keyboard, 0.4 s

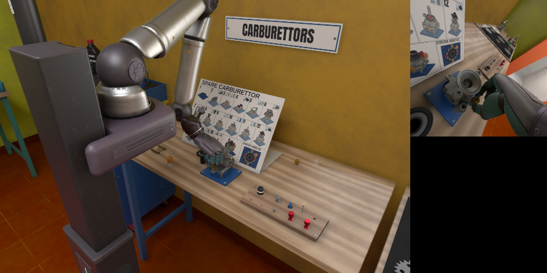R 18 592 849, 0 100 0, 90 0 -43, 5, tips 14 32 124, 16 58 126, 7 45 70, -10 42 62, -21 41 55. Base. Camera 657, -1 48 87, 100 2 0

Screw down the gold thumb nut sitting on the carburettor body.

> z8 thumb -6 -11 2 index 2 11 2
